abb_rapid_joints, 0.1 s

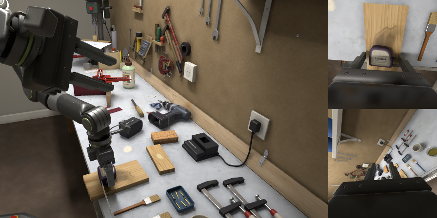R joints 68 20 58 64 -79 21, 780 -120 470, 48 74 -47, 19 -61 -77, 38. L joints 47 -9 44 -6 -86 63, 638 74 43, 7 5 -100, 71 -70 1, 94. Torso joints 887. Camera 997 -476 608, -27 85 -45, 95 32 4
T_ROB_R: MoveAbsJ [67.9,20.2,58.2,64.0,-79.5,20.8], vmax, fine, tool0;
T_ROB_R: g_MoveTo 38.0;
T_ROB_L: MoveAbsJ [46.9,-9.2,43.9,-6.3,-85.9,62.5], vmax, fine, tool0;
T_ROB_L: g_MoveTo 93.6;
Set_torso [887.0];

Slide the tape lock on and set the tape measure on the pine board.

T_ROB_R: MoveAbsJ [67.9,20.2,58.3,64.0,-79.5,20.8], vmax, fine, tool0;
T_ROB_L: MoveAbsJ [46.0,-9.5,49.3,-6.8,-90.5,62.0], vmax, fine, tool0;
